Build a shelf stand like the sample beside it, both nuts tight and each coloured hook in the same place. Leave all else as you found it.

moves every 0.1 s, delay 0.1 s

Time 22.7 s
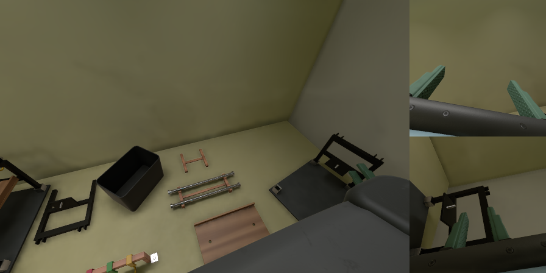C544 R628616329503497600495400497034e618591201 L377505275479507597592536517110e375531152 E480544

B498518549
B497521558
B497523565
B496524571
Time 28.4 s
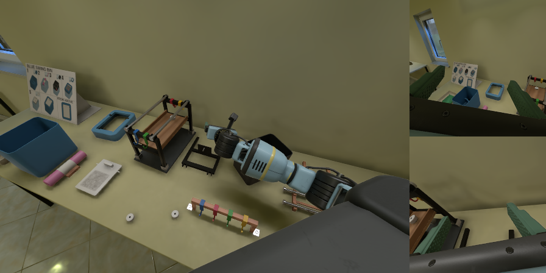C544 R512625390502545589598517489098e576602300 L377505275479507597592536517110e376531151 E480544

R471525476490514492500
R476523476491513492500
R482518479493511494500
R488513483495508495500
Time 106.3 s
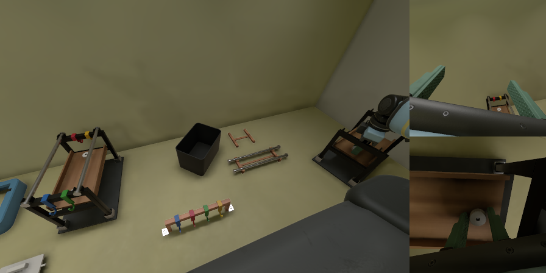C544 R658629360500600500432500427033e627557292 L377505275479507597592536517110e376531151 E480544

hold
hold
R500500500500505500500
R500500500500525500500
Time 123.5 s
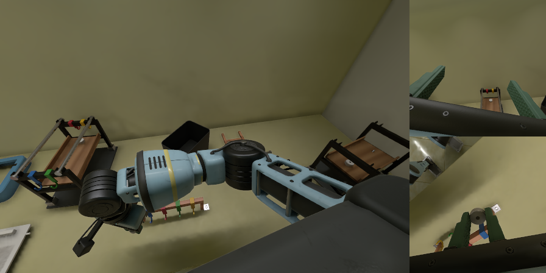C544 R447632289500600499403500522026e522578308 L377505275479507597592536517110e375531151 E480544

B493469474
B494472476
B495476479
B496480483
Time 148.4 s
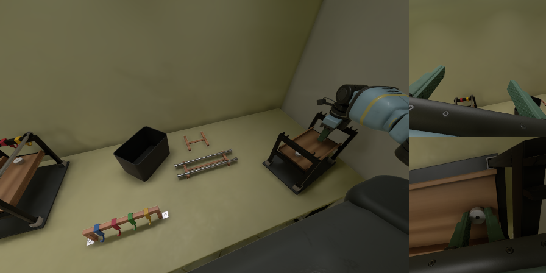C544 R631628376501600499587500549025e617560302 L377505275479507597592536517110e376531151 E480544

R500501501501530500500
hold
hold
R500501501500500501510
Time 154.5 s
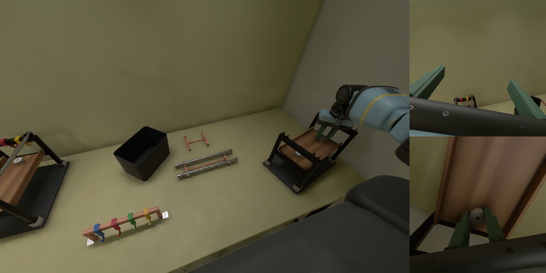C544 R631628377501600500415500552025e617560302 L377505275479507597592536517110e376531151 E480544

R500501500500555501500
R500501500500555501500e499498501
R500501500500555500500
R500501500500555500500
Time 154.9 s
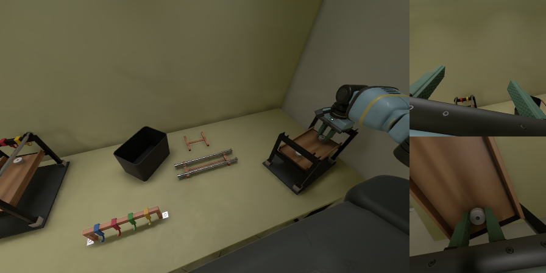C544 R631628377501600500481501598025e616560302 L377505275479507597592536517110e376531151 E480544

R500501500501555500500
R500501500501555500500
R501501501500555500500
R501501501500555500500e499498500
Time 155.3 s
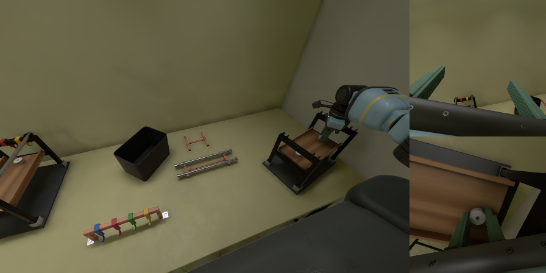C544 R631628377501600499560500580025e616560302 L377505275479507597592536517110e376531151 E480544

R500501501501554500500
R501501500501540500500
R501501501500518500500
hold
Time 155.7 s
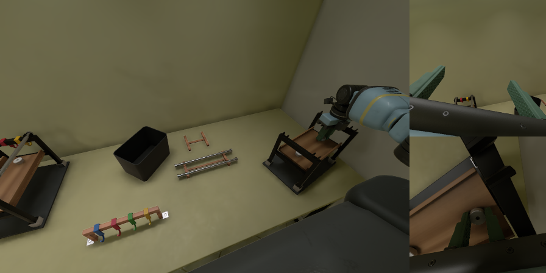C544 R631628376500600500598500518025e616560302 L377505275479507597592536517110e376531151 E480544

hold
R500501500501500500510
R500501500501500500508
R500500501500499500500
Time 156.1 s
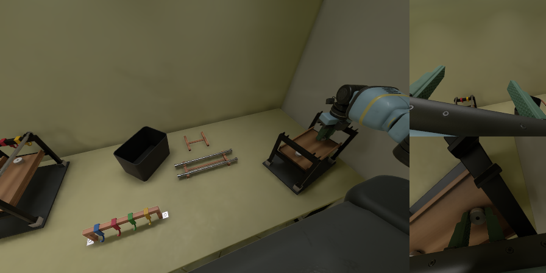C544 R631628376500600500599500513032e616560302 L377505275479507597592536517110e376531151 E480544

R500499501500485500500
R500500500500463500500
R500500500500449500500
R500500500500446500500
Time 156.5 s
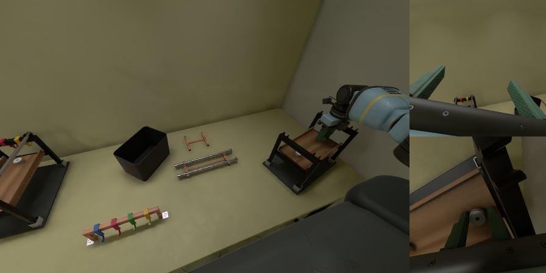C544 R632628377500600500592500539033e616560302 L377505275479507597592536517110e376531151 E480544

R500500500500446500500
R500500500500445500500e500497499
R500500500500446500500
R500500500500446500500
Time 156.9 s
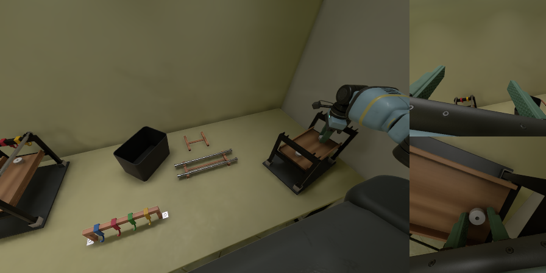C544 R631628377500600500533500594033e616560302 L377505275479507597592536517110e376531151 E480544

R500501500500445500500
R500500500500445500500
R500500500500446500500
R500500500500446500500e500497501
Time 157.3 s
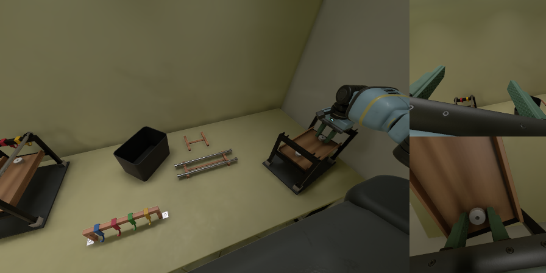C544 R631628377501600500444500583033e616560302 L377505275479507597592536517110e376531151 E480544

R500500500500445500500
R500500500500445500500
R500501499499446500500
R500500500500445500500
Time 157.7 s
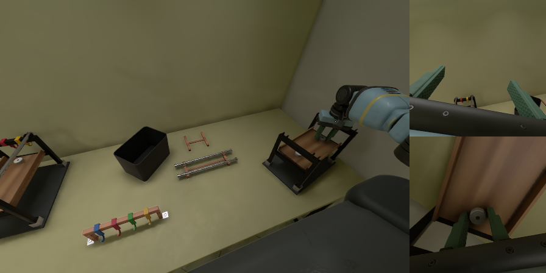C544 R631628377500600500403500525033e616560302 L377505275479507597592536517110e376531151 E480544

R500500500500445500500
R500500500500446500500
R500500500500446500500e500497501
R500500500500445500500
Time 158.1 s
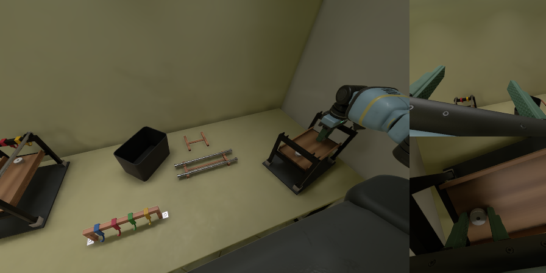C544 R631628377500600500422500437033e616560303 L377505275479507597592536517110e376531151 E480544

R500499500500445500500
R500501500500445500500
R500500500500445500500
R500500500500446500500
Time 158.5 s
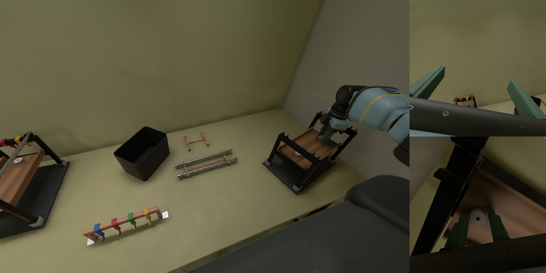C544 R631629377500600500485500401033e616560303 L377505275479507597592536517110e376531151 E480544

R500500500500446500500
R500500500500446500500e501497500
R500500500500445500500
R500500500500446500500
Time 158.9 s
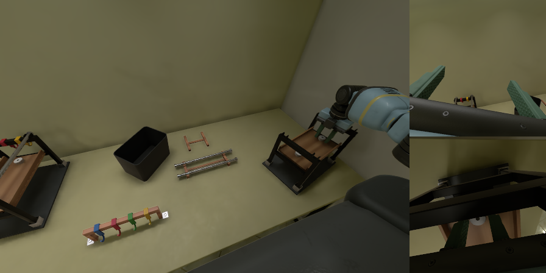C544 R631628377500600500562499422033e616559303 L377505275479507597592536517110e376531151 E480544

R500500500500460500500
R500500500500482500500
hold
R500500500500500500467
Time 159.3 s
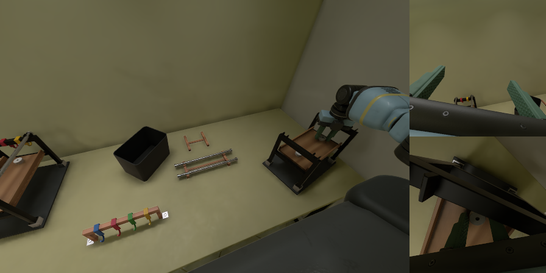C544 R631628377501600500595499468033e616559303 L377505275479507597592536517110e376531151 E480544

hold
hold
hold
hold
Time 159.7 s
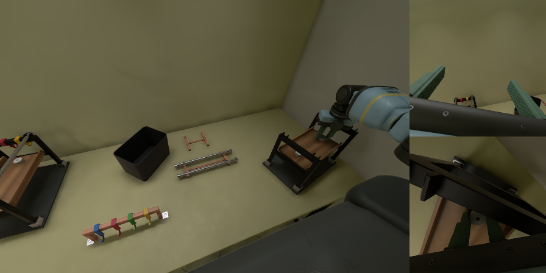C544 R631628377501600500595499468026e616559303 L377505275479507597592536517110e376531151 E480544

R500500500500515500500
R500500500500537500500
R500500500500550500500
R500500500500554500500
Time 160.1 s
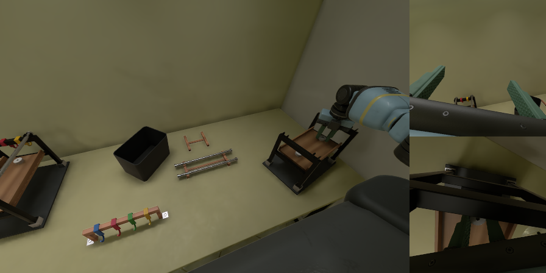C544 R631628377500600500577499437026e616560303 L377505275479507597592536517110e376531151 E480544

R500500500500555500500e500497500
R500500500500555500500
R500500500500555500500
R500500500500555500500
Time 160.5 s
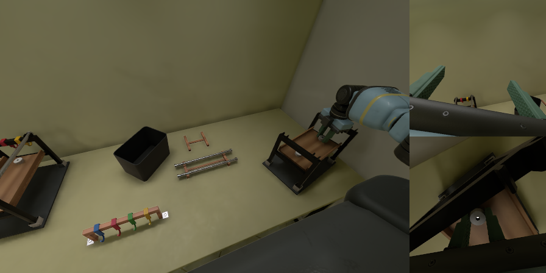C544 R631628377500600500495500400026e616559303 L377505275479507597592536517110e376531151 E480544

R500500500500555500500
R500500500500555500500
R500500500500555500500
R500500500500555500500e500498501
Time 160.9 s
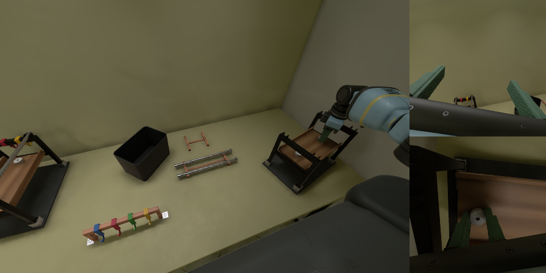C544 R631628377500600500429500429026e616560302 L377505275479507597592536517110e376531151 E480544

R500500500500555500500
R500500500500555500500
R500501501500555500500
R500501500500555500500
